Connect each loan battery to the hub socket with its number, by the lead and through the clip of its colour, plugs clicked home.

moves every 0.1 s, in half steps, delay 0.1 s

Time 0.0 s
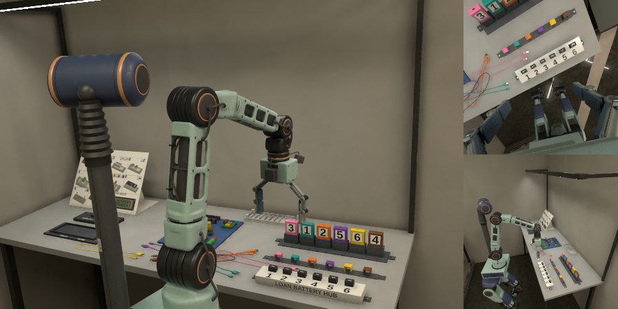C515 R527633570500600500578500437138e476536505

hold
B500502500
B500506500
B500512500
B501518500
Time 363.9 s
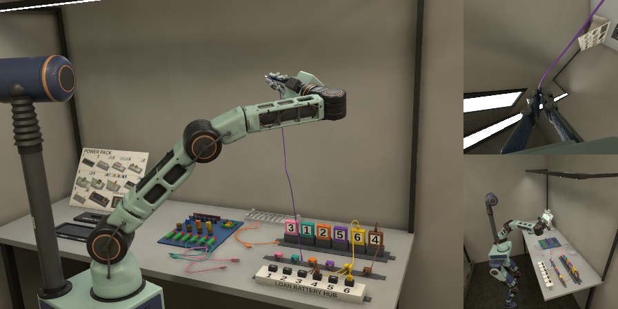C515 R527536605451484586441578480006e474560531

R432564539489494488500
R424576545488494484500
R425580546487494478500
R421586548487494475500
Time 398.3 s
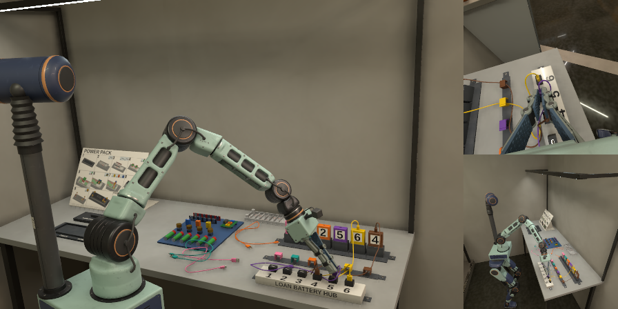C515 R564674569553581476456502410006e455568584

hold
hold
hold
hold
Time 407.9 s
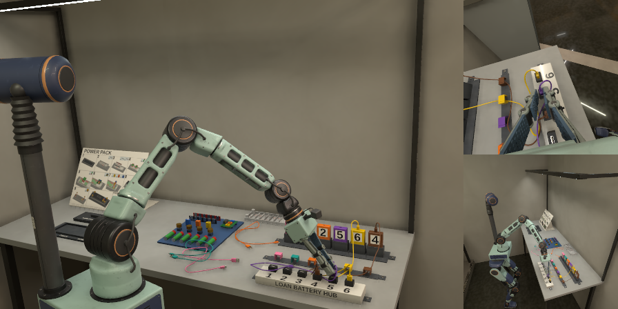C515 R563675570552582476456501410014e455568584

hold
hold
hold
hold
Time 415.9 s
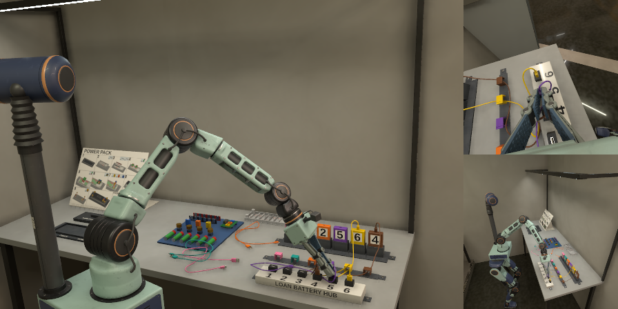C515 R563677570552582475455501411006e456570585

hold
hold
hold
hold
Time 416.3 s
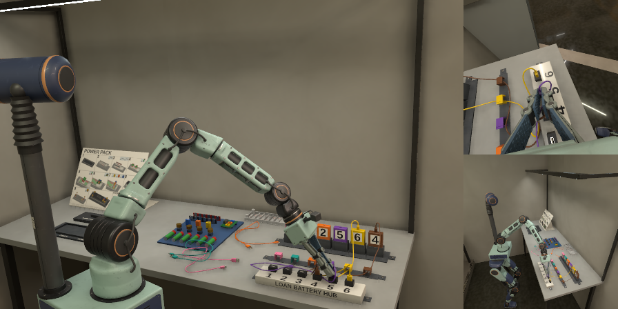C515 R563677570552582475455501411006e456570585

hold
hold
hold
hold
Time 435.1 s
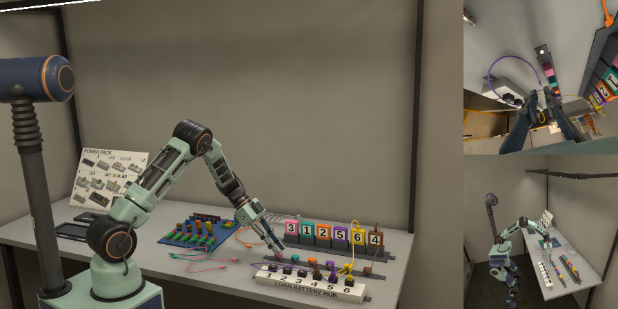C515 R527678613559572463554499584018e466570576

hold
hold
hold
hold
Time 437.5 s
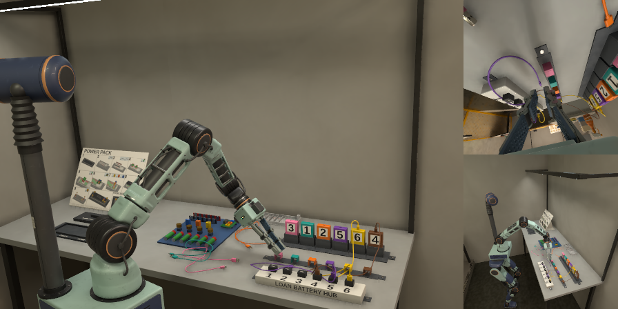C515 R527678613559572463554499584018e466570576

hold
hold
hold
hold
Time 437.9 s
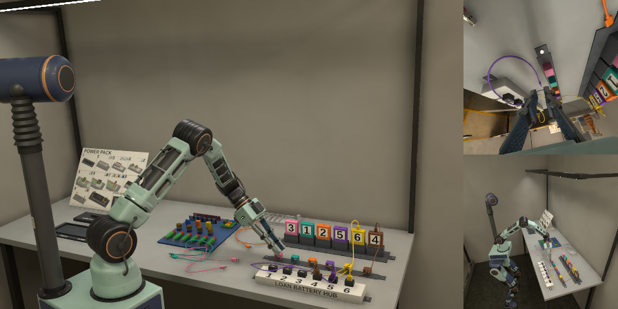C515 R527678613559572463554499584018e466570576

hold
hold
hold
hold
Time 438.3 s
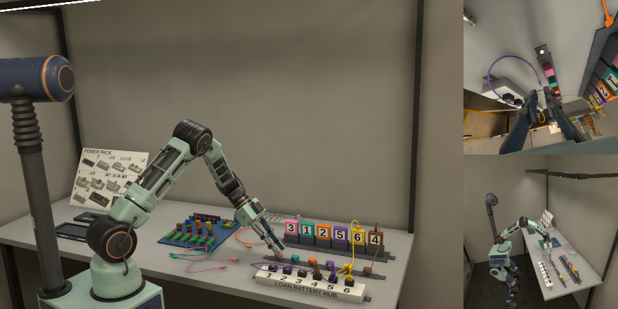C515 R527678613559572463554499584018e466570576

hold
hold
hold
hold
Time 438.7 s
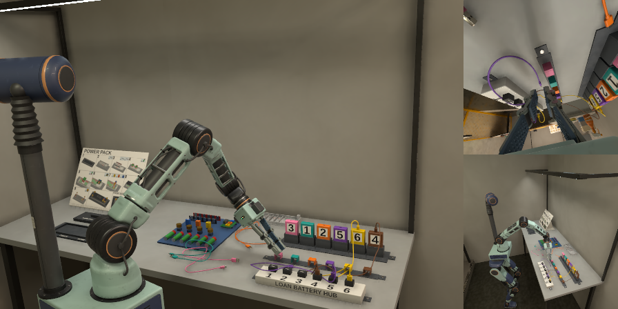C515 R527678613559572463554499584018e466570576

hold
hold
hold
hold
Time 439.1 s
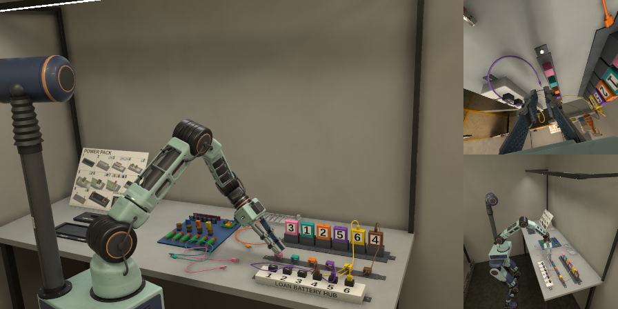C515 R527678613559572463554499584018e466570576

hold
hold
hold
hold
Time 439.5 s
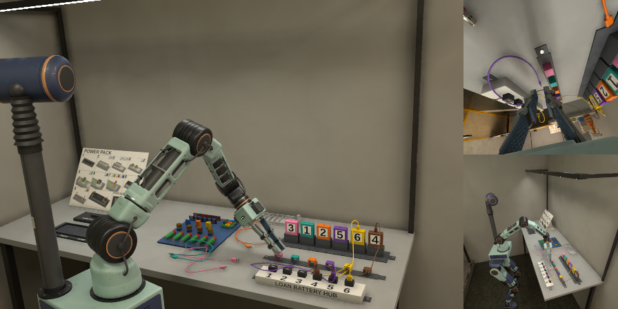C515 R527678613559572463554499584018e466570576

hold
hold
hold
hold
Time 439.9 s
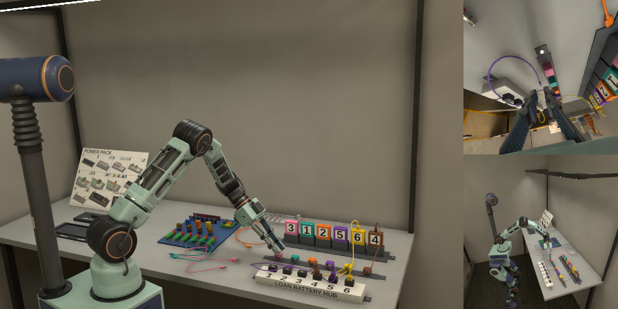C515 R527678613559572463554499584018e466570576

hold
hold
hold
hold
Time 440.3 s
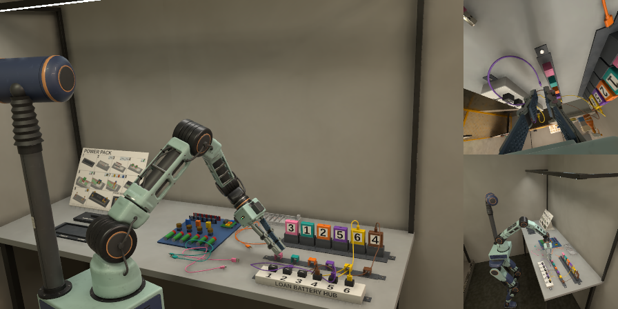C515 R527678613559572463554499584018e466570576

hold
hold
hold
hold
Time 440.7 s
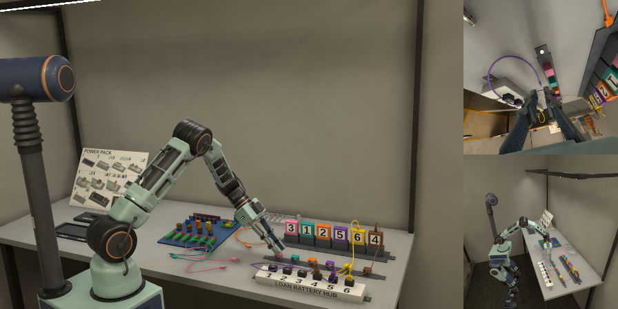C515 R527678613559572463554499584018e466570576

hold
hold
hold
hold
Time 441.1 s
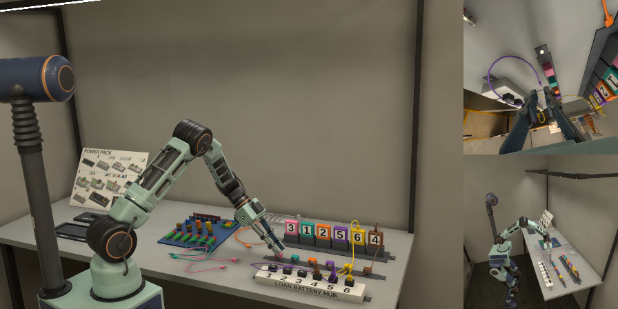C515 R527678613559572463554499584018e466570576

hold
hold
hold
hold
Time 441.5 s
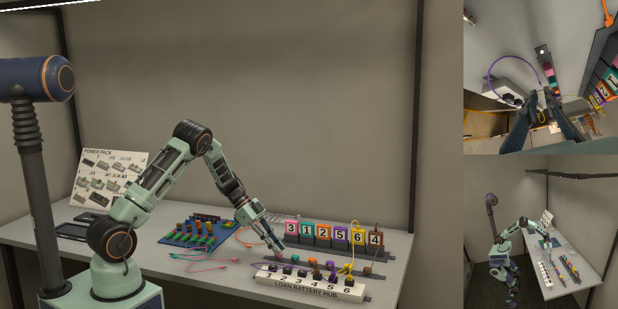C515 R527678613559572463554499584018e466570576

hold
hold
hold
hold
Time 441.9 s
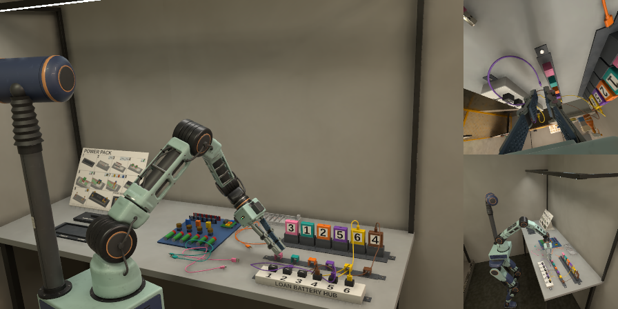C515 R527678613559572463554499584018e466570576

hold
hold
hold
hold
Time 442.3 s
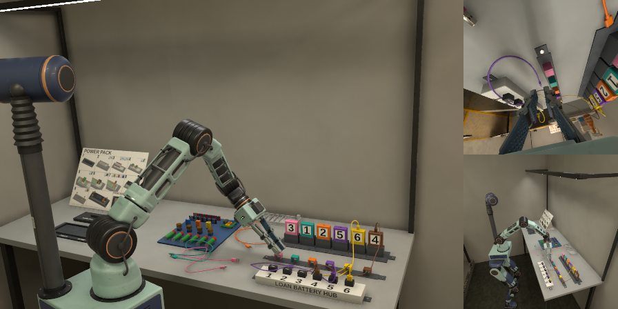C515 R527678613559572463554499584018e466570576

hold
hold
hold
hold
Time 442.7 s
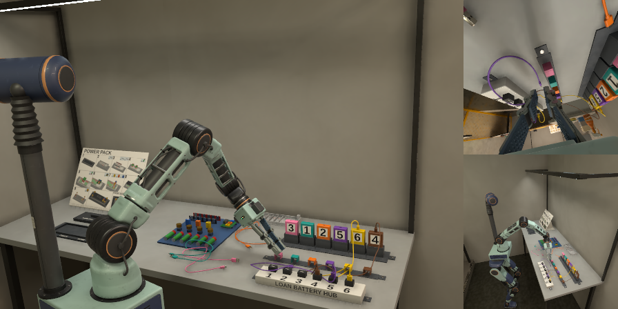C515 R527678613559572463554499584018e466570576

hold
hold
hold
hold
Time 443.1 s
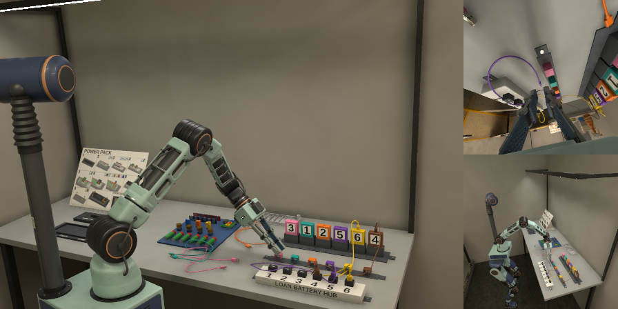C515 R527678613559572463554499584018e466570576

hold
hold
hold
hold
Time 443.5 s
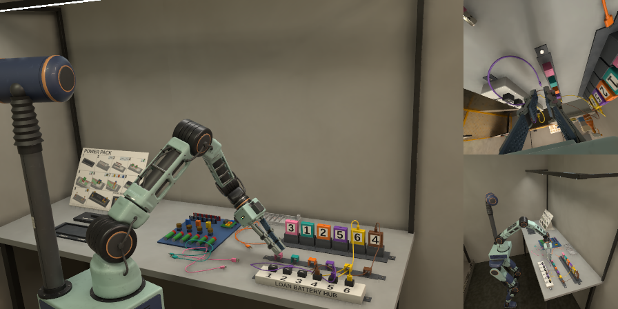C515 R527678613559572463554499584018e466570576

hold
R499500502 B500499500
R495500503 B501497500
R492500503 B501496500
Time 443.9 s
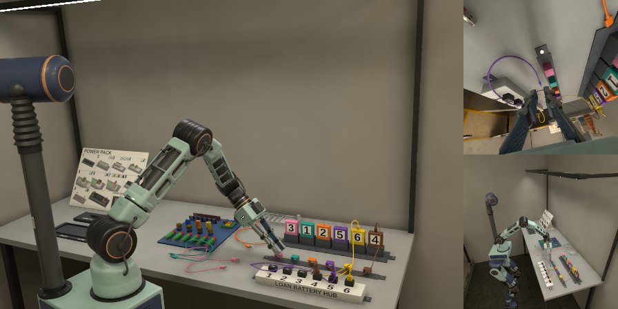C515 R527677613559572463554499584018e466570576

R490500505 B501495500
R486500507 B501493500
R485500508 B502491500
R485500508 B502490500
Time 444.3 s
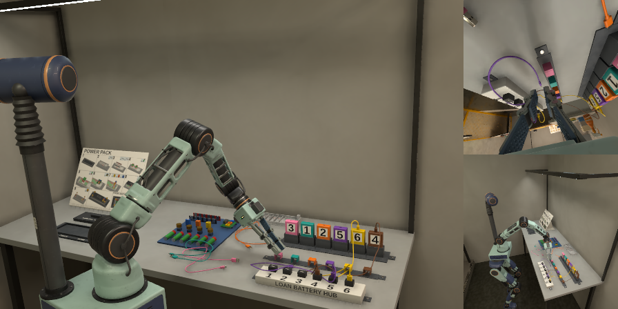C515 R527678613559572464554499584018e468570575

R481500510 B502490500
R478500510 B502489500
R477500511 B503487500
R475500513 B503486500
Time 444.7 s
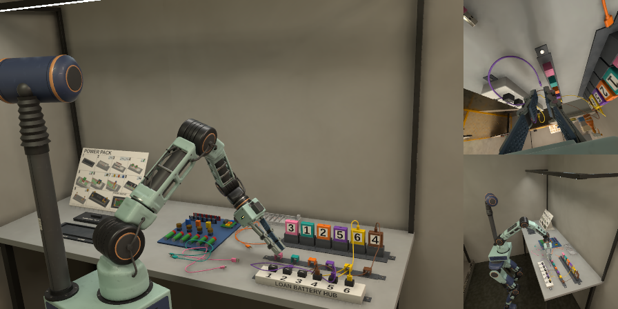C515 R527677613559572464554499584018e470569575

R475500513 B503486500
R471500515 B503485500
R471500515 B503484500
R473502513 B504484500
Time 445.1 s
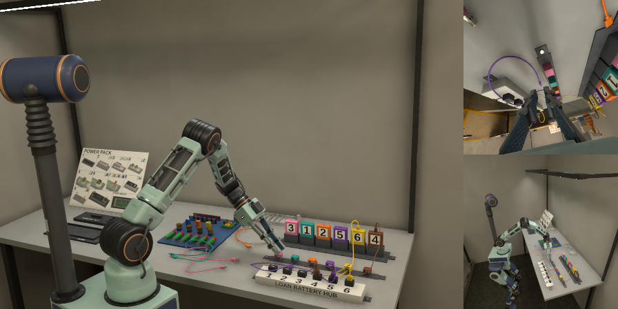C515 R527677613559572464554499584018e474569574

R471500515 B504484500
R470500516 B503484500
R473500513 B503485500
R473500513e498506509 B503485500
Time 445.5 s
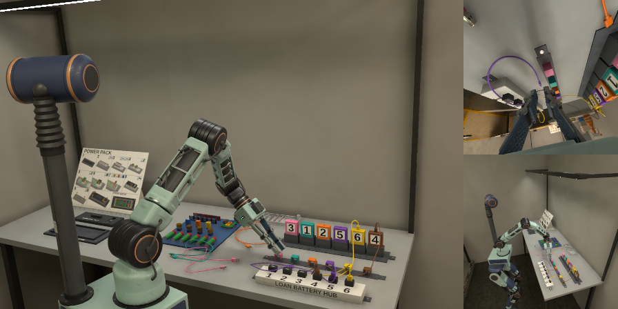C515 R527677613559572464554499584018e478570573

R473502513 B503485500
R474500512 B503485500
R475500513 B503486500
R475500513 B503487500
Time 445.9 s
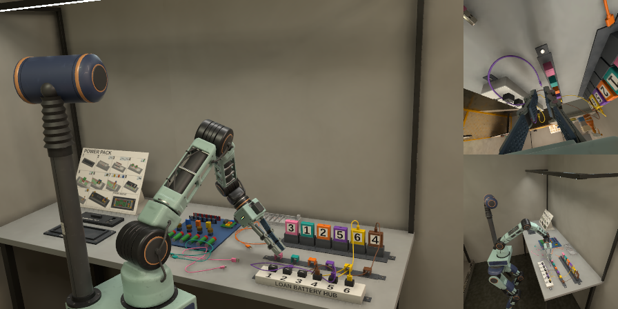C515 R527677613559572464554499584018e483570572

R479500511 B503488500
R479498511 B503489500
R482500508 B502490500
R483500507 B501491500
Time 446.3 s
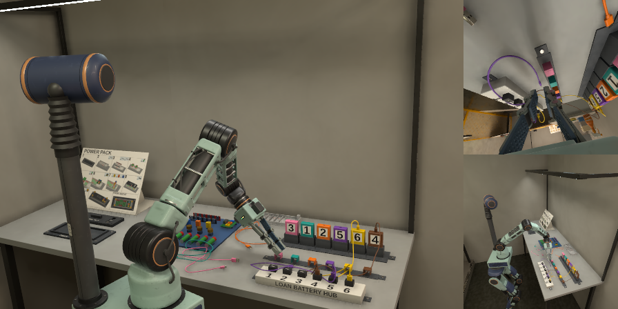C515 R528678613559572464554499584018e485571572

R486500507 B501492500
R489500506 B502494500
R492500506 B501496500
R495500503 B501497500
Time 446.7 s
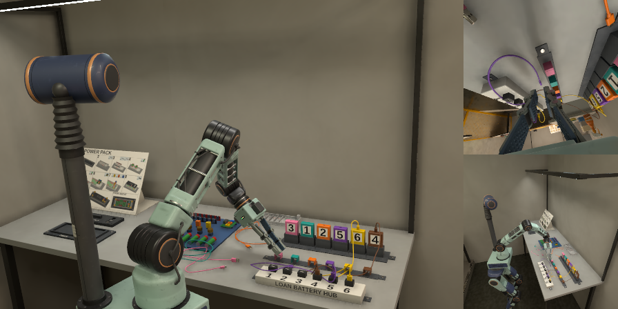C515 R528678613559572464554499584018e487571571

hold
R500500500
hold
hold
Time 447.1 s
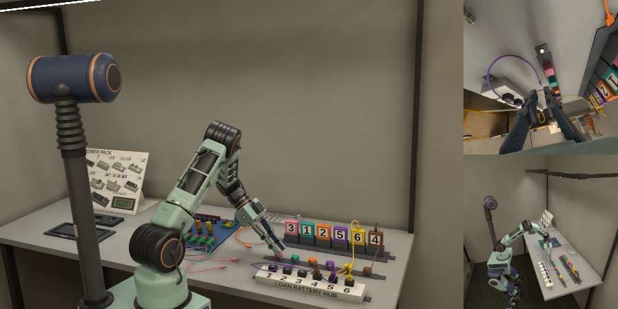C515 R528678613559572464554499584018e487571571

hold
hold
hold
hold
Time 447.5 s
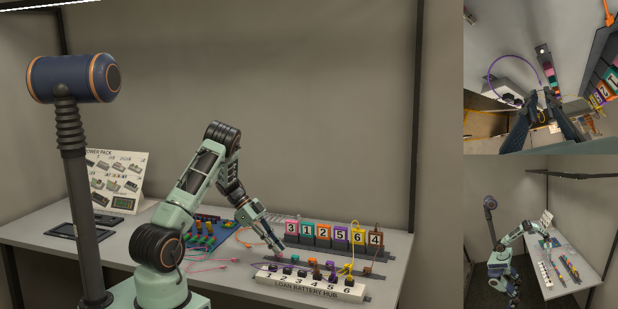C515 R528678613559572464554499584018e487571571

hold
hold
hold
hold
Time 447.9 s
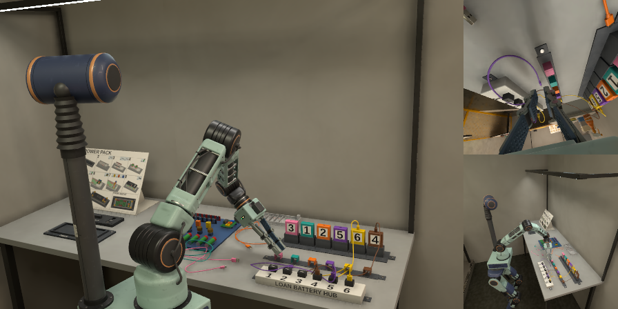C515 R528678613559572464554499584018e487571571

hold
hold
hold
hold
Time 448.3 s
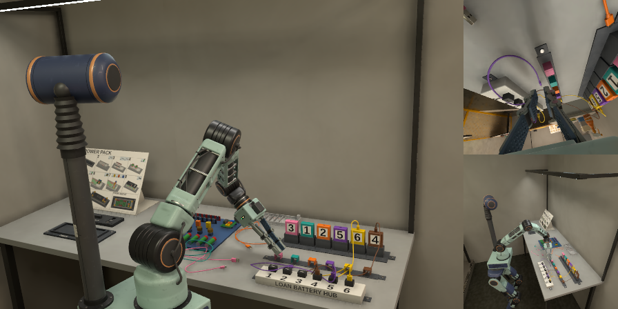C515 R528678613559572464554499584018e487571571

hold
hold
hold
hold
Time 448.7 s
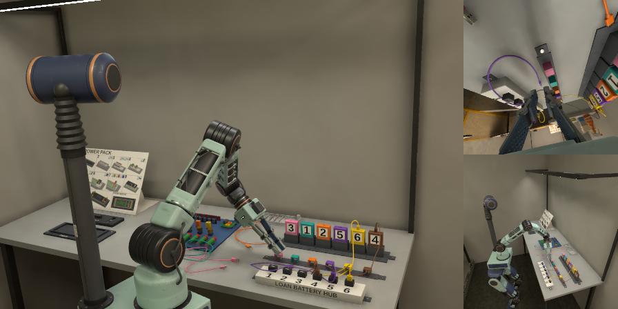C515 R528678613559572464554499584018e487571571

hold
hold
hold
hold
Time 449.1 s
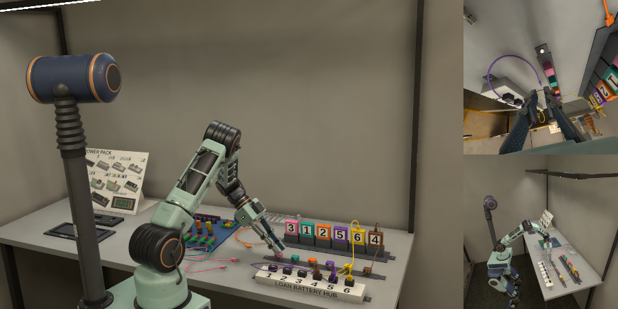C515 R528678613559572464554499584018e487571571

hold
hold
hold
hold
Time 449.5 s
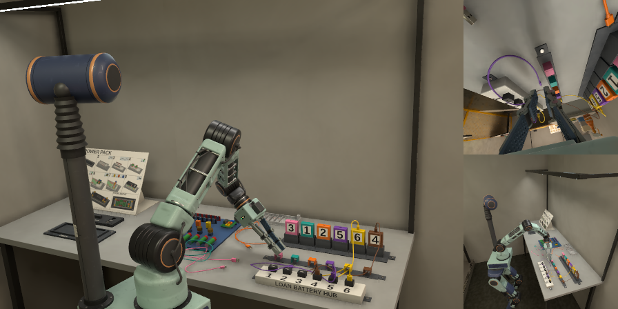C515 R528678613559572464554499584018e487571571

hold
hold
hold
hold
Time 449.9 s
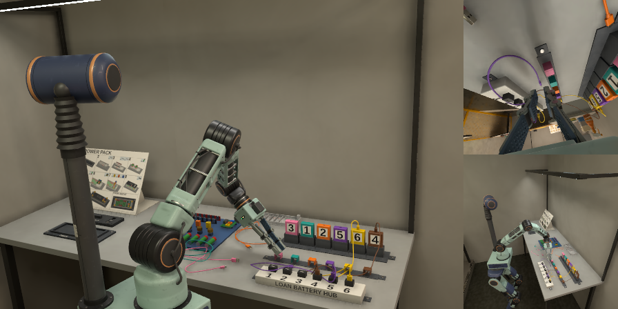C515 R528678613559572464554499584018e487571571

hold
hold
hold
hold
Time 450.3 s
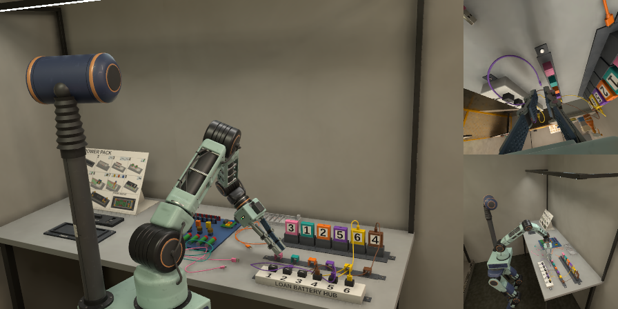C515 R528678613559572464554499584018e487571571

hold
hold
hold
hold
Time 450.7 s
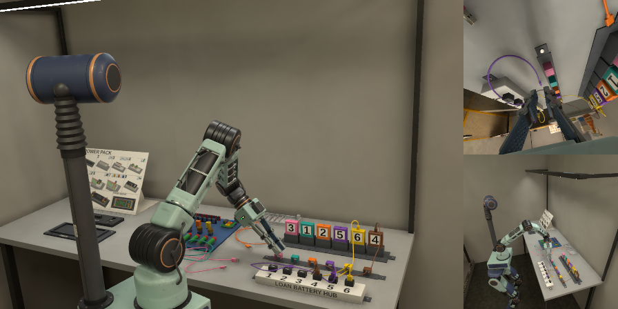C515 R528678613559572464554499584018e487571571

hold
hold
hold
hold
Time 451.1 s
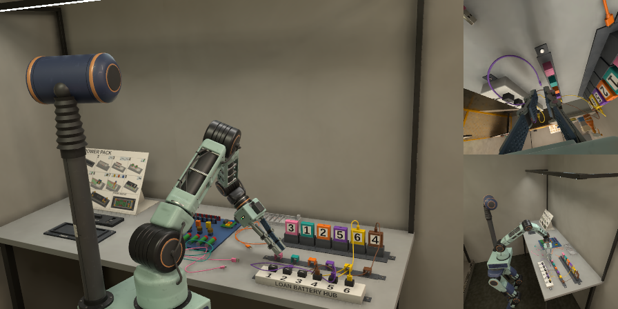C515 R528678613559572464554499584018e487571571

hold
hold
hold
hold
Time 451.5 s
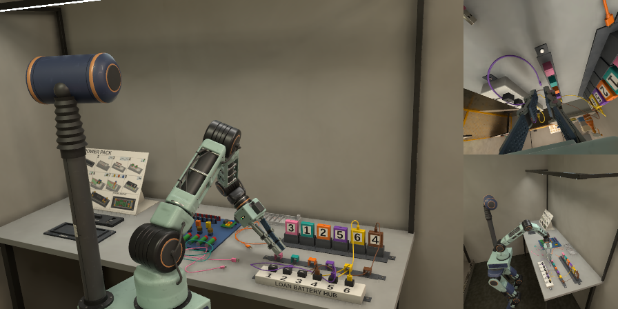C515 R528678613559572464554499584018e487571571

hold
hold
hold
hold
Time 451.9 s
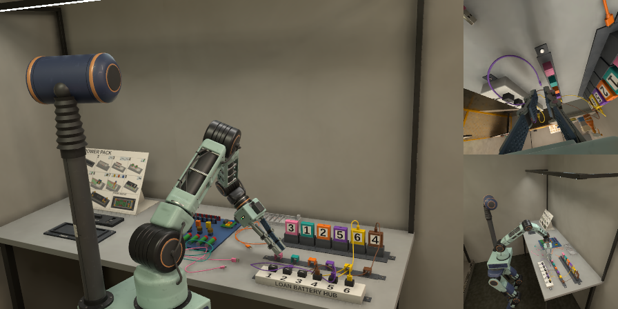C515 R528678613559572464554499584018e487571571

hold
hold
hold
hold
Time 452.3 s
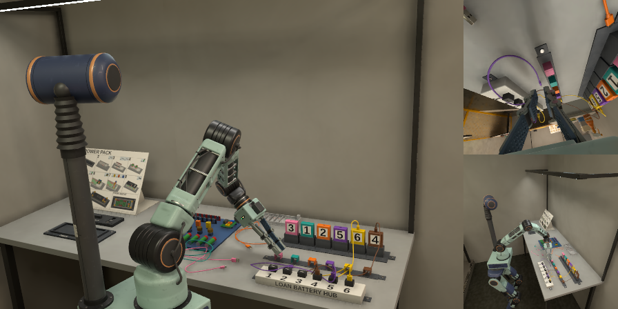C515 R528678613559572464554499584018e487571571

hold
hold
hold
hold
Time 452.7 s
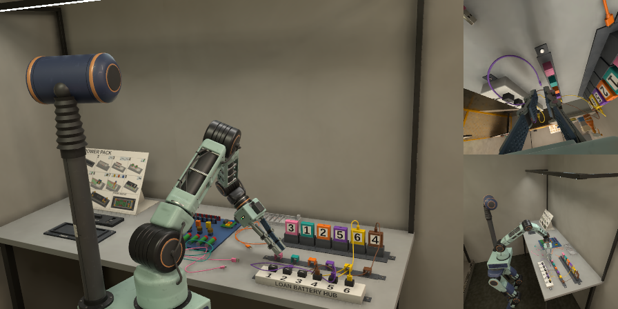C515 R528678613559572464554499584018e487571571

hold
hold
hold
hold
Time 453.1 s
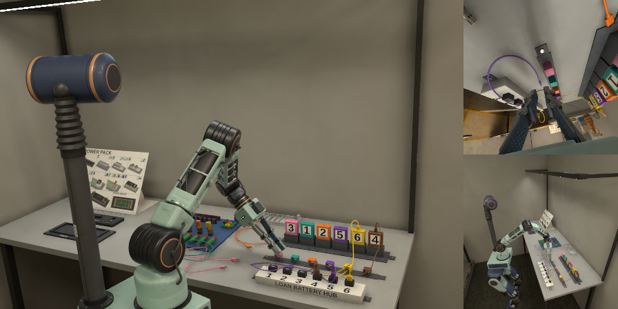C515 R528678613559572464554499584018e487571571

hold
hold
hold
hold
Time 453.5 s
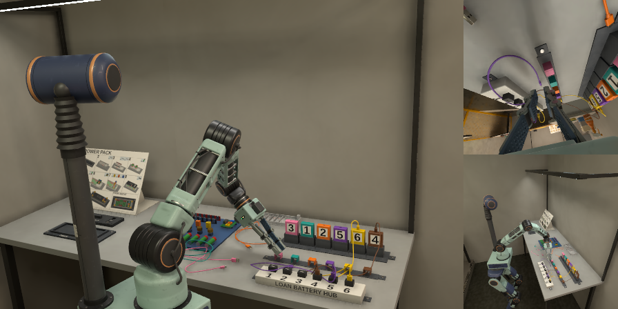C515 R528678613559572464554499584018e487571571

hold
hold
hold
hold
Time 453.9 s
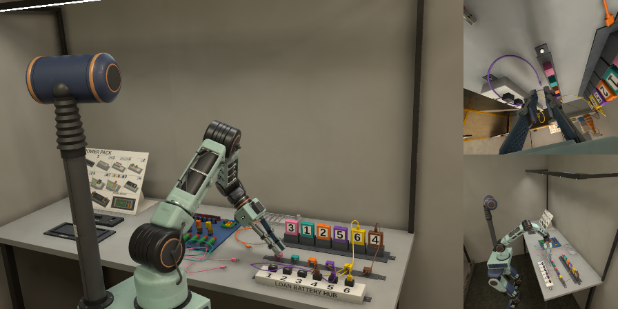C515 R528678613559572464554499584018e487571571

hold
hold
hold
hold
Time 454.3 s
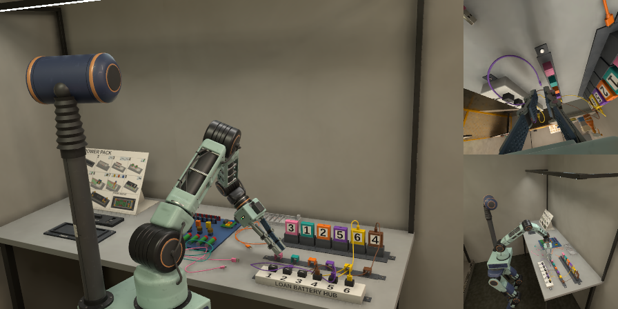C515 R528678613559572464554499584018e487571571

hold
hold
hold
hold
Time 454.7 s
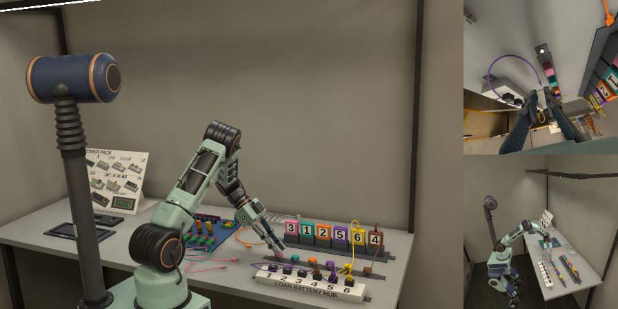C515 R528678613559572464554499584018e487571571

hold
hold
hold
hold
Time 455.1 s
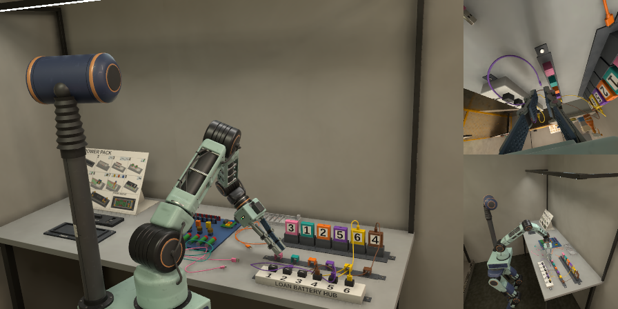C515 R528678613559572464554499584018e487571571

hold
hold
hold
hold
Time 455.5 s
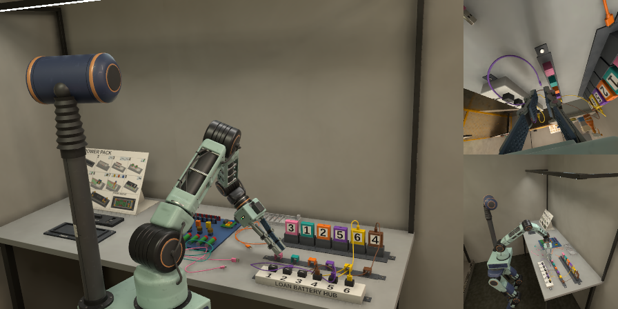C515 R528678613559572464554499584018e487571571

hold
hold
hold
hold
